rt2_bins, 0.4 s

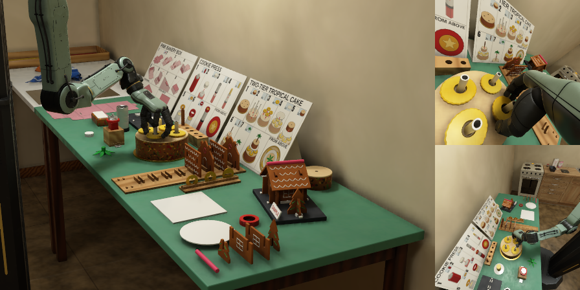R 429 195 102, 1 -1 -100, 77 -64 1, 60, tips 19 15 149, 31 94 150, 8 94 150, -13 51 67. Base. Camera 53 -2196 855, 23 92 -32, 97 -25 0

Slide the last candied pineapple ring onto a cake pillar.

0 128 128 123 128 128 128 156 128 128 128 128 128 128 128 128 128 128 128 128 128 128 128
